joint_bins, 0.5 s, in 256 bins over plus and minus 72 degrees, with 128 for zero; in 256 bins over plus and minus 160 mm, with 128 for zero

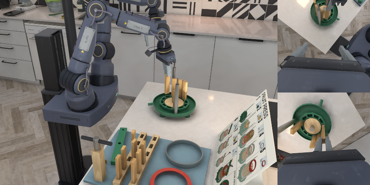R joints -67 45 -58 87 25 64 146, 478 2 184, 13 11 -99, -66 75 0, 10. L joints -12 -3 -5 102 -1 69 -55, 393 186 275, 19 -36 -91, -88 -48 1, 110. Torso joints 577. Base. Camera 643 -1271 789, -21 85 -49, 97 24 -1

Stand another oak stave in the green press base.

129 130 129 126 129 128 128 1 128 128 128 128 128 128 128 255 128 128 128 128
